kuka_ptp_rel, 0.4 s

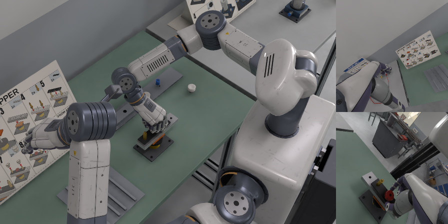R joints 85 25 -108 81 117 -94 -134, 458 -134 106, -2 1 -100, -99 -11 1, 20, tips 15 22 124, 16 71 126, 6 43 74, -10 40 66, -21 39 59. L joints 101 65 -43 110 87 -115 40, 432 343 547, 0 0 -100, -100 0 0, 96, tips 15 12 123, 21 -106 124, 4 -106 125, -13 -107 122, -28 -104 102. Torso joints 808. Base. Camera -26 794 1435, 27 -58 -76, -87 -49 6

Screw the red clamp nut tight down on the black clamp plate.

R: PTP_REL {A1 0.13, A2 -0.11, A3 -0.09, A4 0.18, A5 -0.09, A6 0.10, A7 0.23}
R: GRIP(21.1)
L: PTP_REL {A1 -0.17, A2 0.30, A3 0.06, A4 -0.10, A5 0.02, A6 0.20, A7 -0.31}
